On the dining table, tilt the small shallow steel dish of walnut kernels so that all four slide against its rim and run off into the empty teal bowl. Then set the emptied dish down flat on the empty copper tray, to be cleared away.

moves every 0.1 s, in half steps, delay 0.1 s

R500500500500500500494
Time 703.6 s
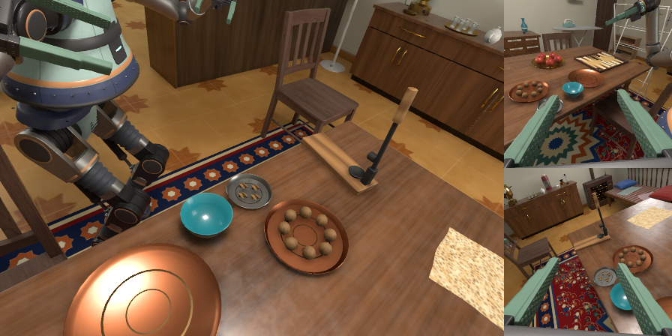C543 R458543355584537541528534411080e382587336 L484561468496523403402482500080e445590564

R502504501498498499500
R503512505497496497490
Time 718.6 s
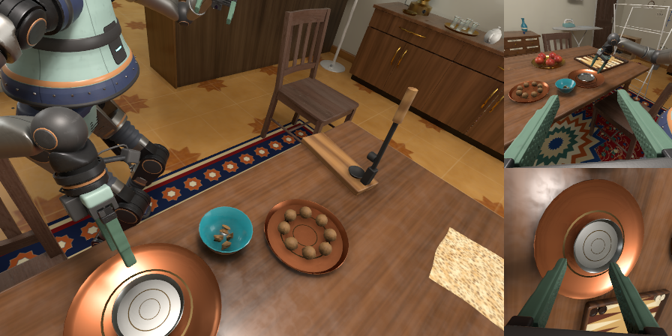C543 R463619315531591472566459438067e377584335 L484561468496523403402482500080e445590564

R500496500
hold
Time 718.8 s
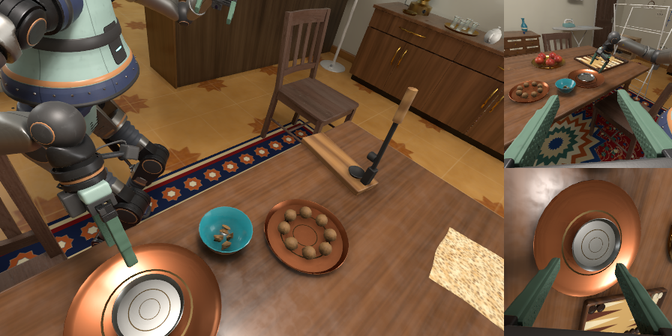C543 R463618315531591472566458438080e377584335 L484561467496523403402482500080e445590564

hold
hold
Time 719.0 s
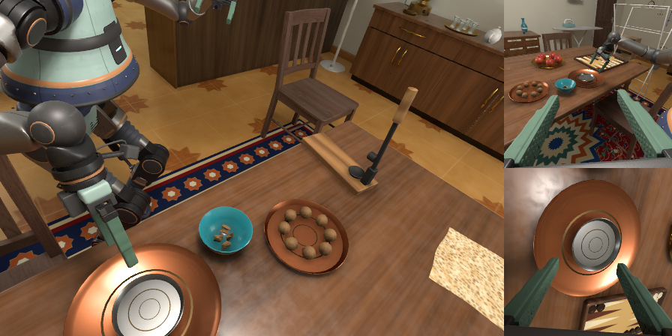C543 R463618315531591472566458438080e377584335 L484561467496523403402482500080e445590564

hold
hold
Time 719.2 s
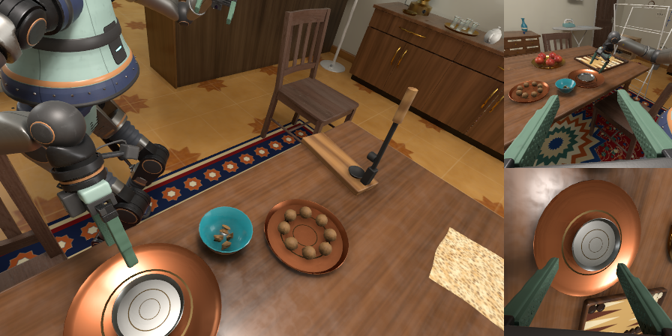C543 R463618315531591472566458438080e377584335 L484561468496523403402482500080e445590564

hold
hold
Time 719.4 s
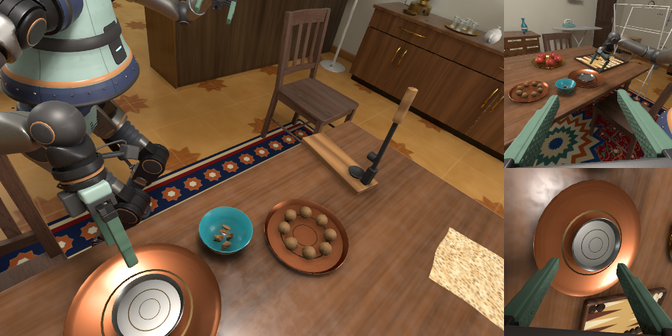C543 R463618315531591472566458438080e377584335 L484561468496523403402482500080e445590564

hold
hold
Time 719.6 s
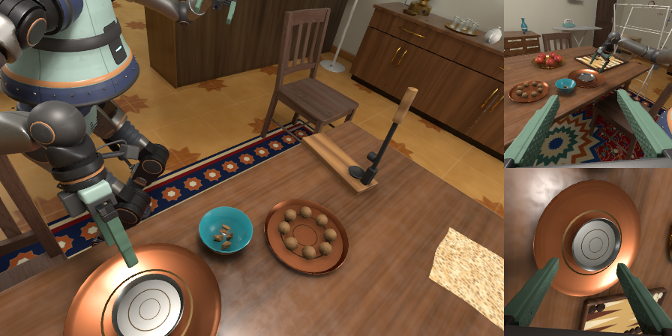C543 R463618315531591472566458438080e377584335 L484561468496523403402482500080e445590564

done
